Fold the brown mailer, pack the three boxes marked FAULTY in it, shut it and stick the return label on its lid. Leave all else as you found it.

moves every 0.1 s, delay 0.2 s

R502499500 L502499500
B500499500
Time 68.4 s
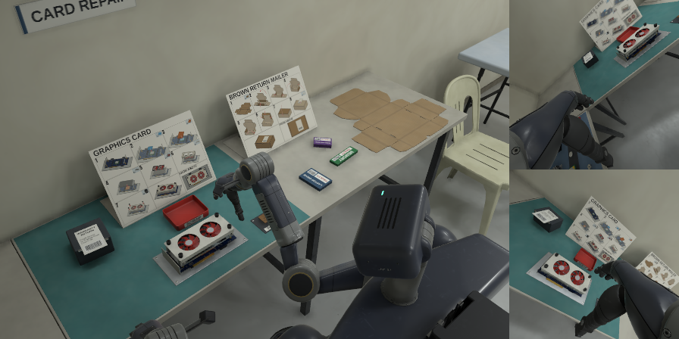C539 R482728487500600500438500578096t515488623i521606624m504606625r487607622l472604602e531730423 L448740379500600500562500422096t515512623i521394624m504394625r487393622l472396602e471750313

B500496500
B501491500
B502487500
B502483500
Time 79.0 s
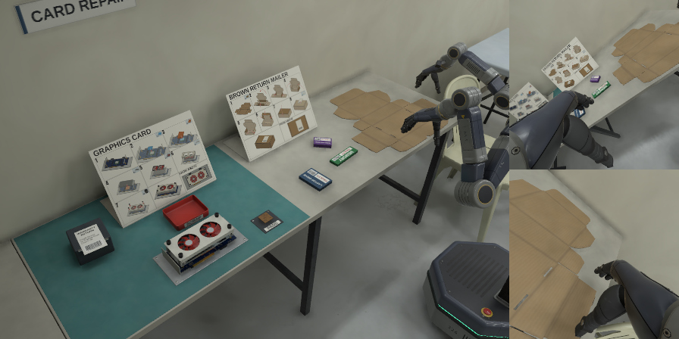C539 R715773743509599489436514576096t515488623i521606624m504606625r487607622l472604602e780749681 L650730578501600500565500424096t515512623i521394624m504394625r487393622l472396602e677740512

L497525498499496502500e520511490
L498529498499496502500e523512490
L500532499499497502500e526512489
L502533500500497503500e529513490
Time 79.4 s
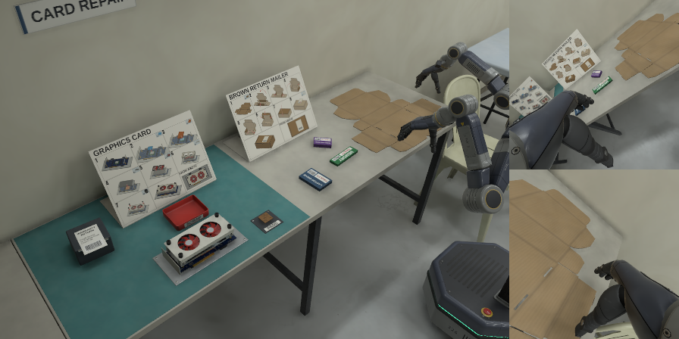C539 R715772743509599489436514576096t515488623i521606624m504606625r487607622l472604602e780749681 L648738578499600498569500428096t515512623i521394624m504394625r487393622l472396602e683743509

L506532502501498504500e531515492
L509530506502500504500e531515495
L511526509503501505500e531514497
L513521512504501505500e530513499
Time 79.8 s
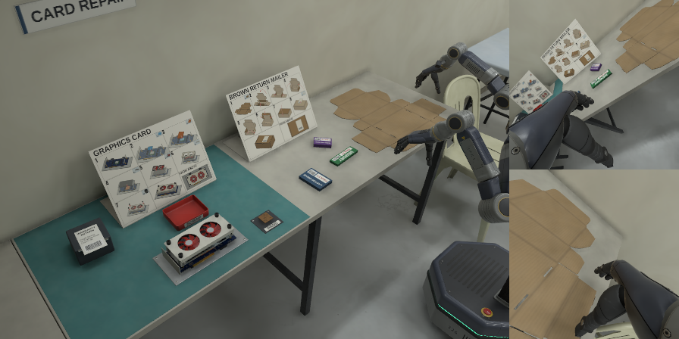C539 R715773743509599489436514576096t515488623i521606624m504606625r487607622l472604602e780749681 L649753578495600498572502431096t515512623i521394624m504394625r487393622l472396602e696749504

L514516514505501505500e528512501
L514511515506502505500e525511503
L513506515506503505500e521510504
L511502514505503505500e516508504
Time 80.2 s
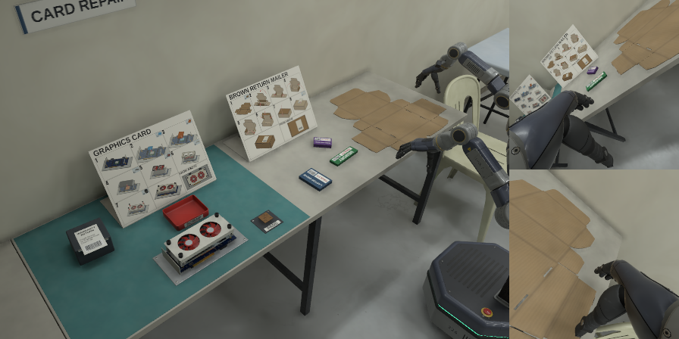C539 R715772743509599489436514576096t515488623i521606624m504606625r487607622l472604602e780749681 L654764585487599505570513430096t515512623i521394624m504394625r487393622l472396602e712756504

L508500511505502503500e512506504
L506499508504501502500e508504503
L504500504
hold
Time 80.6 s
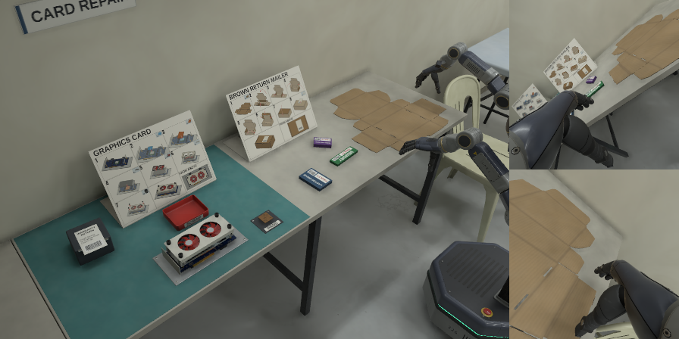C539 R715773743509599489436514576096t515488623i521606624m504606625r487607622l472604602e780749681 L658765590481597513567522429096t515512623i521394624m504394625r487393622l472396602e718759505

hold
hold
L501499499
Le501504503
Le506514513
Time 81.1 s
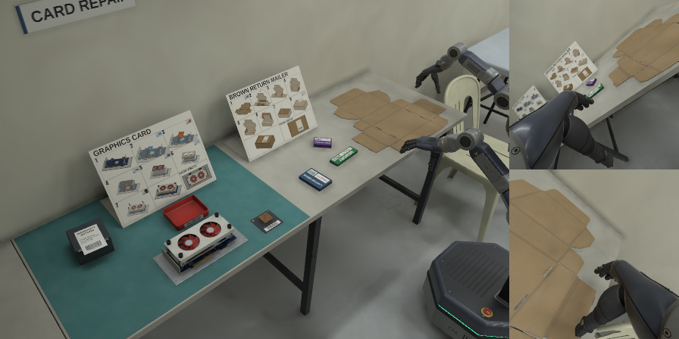C539 R715773743509599489436514576096t515488623i521606624m504606625r487607622l472604602e780749681 L658765592481597514566523429096t515512623i521394624m504394625r487393622l472396602e719759506

Le510523524
Le511525530
Le510523532
Le509521533
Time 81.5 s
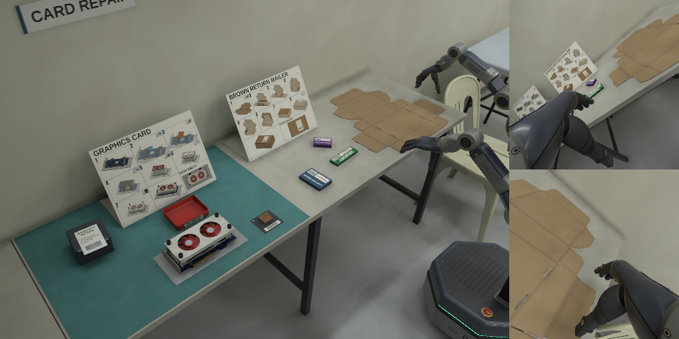C539 R715773743509599489436514576096t515488623i521606624m504606625r487607622l472604602e780749681 L658765592481597514566524429096t515512623i521394624m504394625r487393622l472396602e723767515

Le510519534
Le509517536
Le511518546
Le508513541
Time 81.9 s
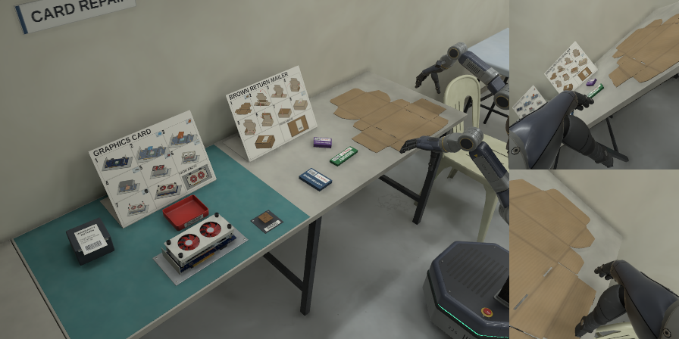C539 R715773743509599489436514576096t515488623i521606624m504606625r487607622l472604602e780749681 L658765591481597514566523429096t515512623i521394624m504394625r487393622l472396602e726773524

Le506510536
Le504506525
Le502503510
hold
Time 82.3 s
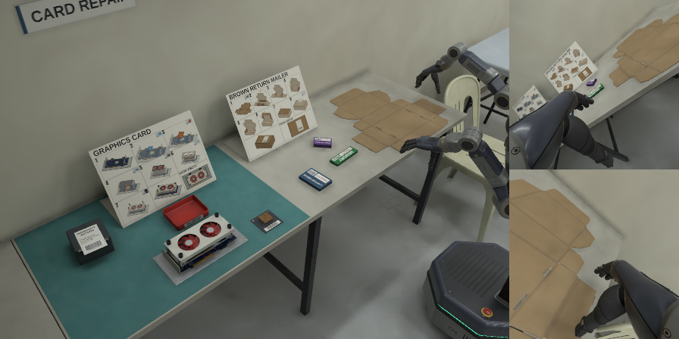C539 R715773743509599489436514576096t515488623i521606624m504606625r487607622l472604602e780749681 L658765592481597514566524429096t515512623i521394624m504394625r487393622l472396602e730779543

hold
hold
L501502501501500500500e500501501
L500505504502500498500e501502504
L500508508503500495500e500501509
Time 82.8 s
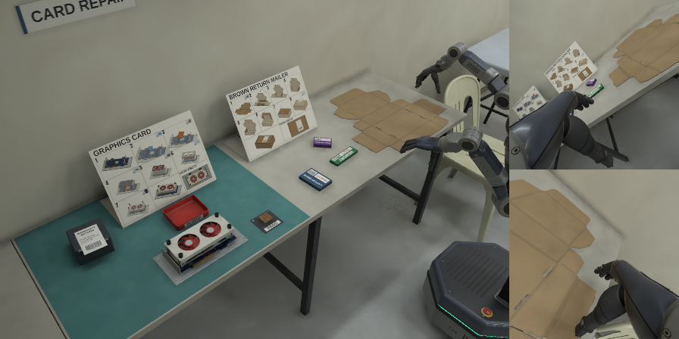C539 R715773743509599489436514576096t515488623i521606624m504606625r487607622l472604602e780749681 L658765592481597514566523429096t515512623i521394624m504394625r487393622l472396602e730779545

L501511514504501493500e501501512
L502514520505501491500e501502516
L502516525506501490500e500502520
L502517531507502489500e500502523
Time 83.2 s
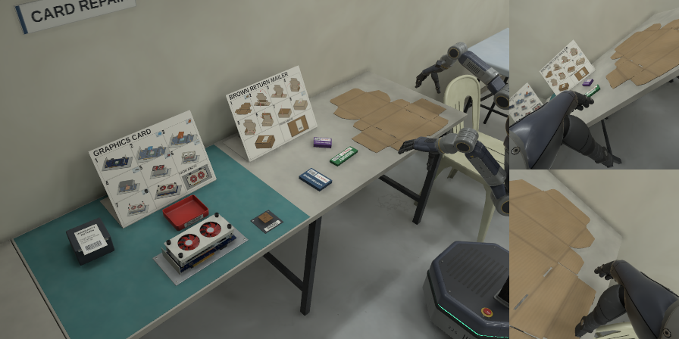C539 R715772743509599489436514576096t515488623i521606624m504606625r487607622l472604602e780749681 L659769597489598519568521429096t515512623i521394624m504394625r487393622l472396602e730780550

L502517536507502488500e498501526
L503515542507503487500e495500528
L504512548507504487500e492498530
L504509552506505489500e490497531
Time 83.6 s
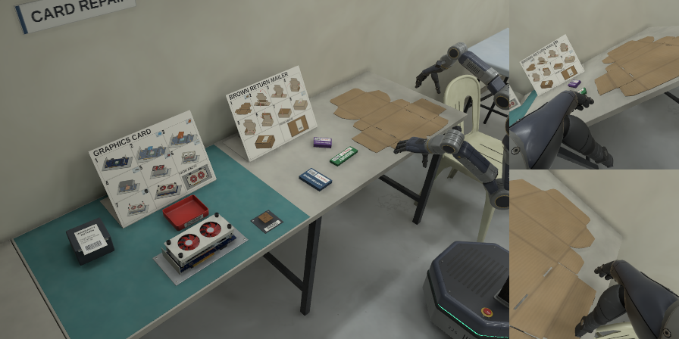C539 R715773743509599489436514576096t515488623i521606624m504606625r487607622l472604602e780749681 L660776610505596528569517429096t515512623i521394624m504394625r487393622l472396602e730780558

L505505556505506490500e487496532
L504500556504506491500e482494532
L502495556503507493500e478492531
L500492554501507496500e475489529
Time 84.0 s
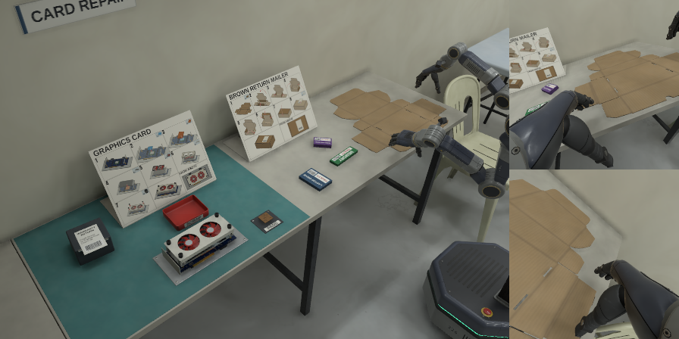C539 R715773743509599489436514576096t515488623i521606624m504606625r487607622l472604602e780749681 L663781637528590535565510424096t515512623i521394624m504394625r487393622l472396602e723778576

L497490550498506499500e472487527
L494489544496505501500e470485524
L490489538495504502500e468483521
L485491531493503504500e466482517
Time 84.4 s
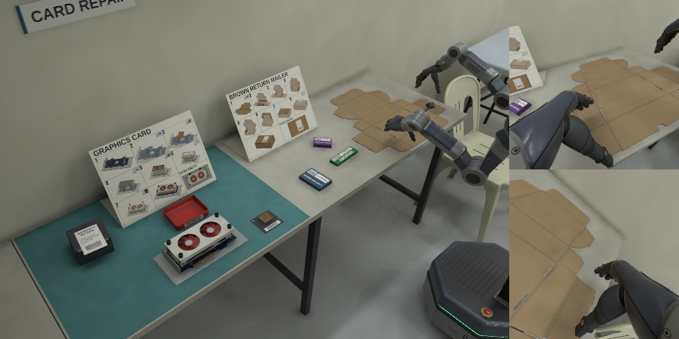C539 R715773744509599489436514576096t515488623i521606624m504606625r487607622l472604602e780749681 L662777661536588530557505418096t515512623i521394624m504394625r487393622l472396602e711773588

L481492524491502506500e466481513
L477494517490500508500e467480510
L474496510490498508500e469479506
L471497503490497508500e470480503
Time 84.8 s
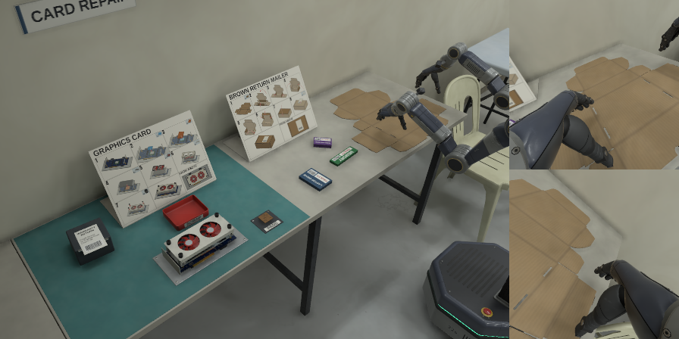C539 R715773744509599489436514576096t515488623i521606624m504606625r487607622l472604602e780749681 L656774673532593519553499415096t515512623i521394624m504394625r487393622l472396602e699766594

L469497498490497508500e472480501
L470498494490496508500e475481500
L472498491491495508500e479483499
L475498490492496506500e483486498
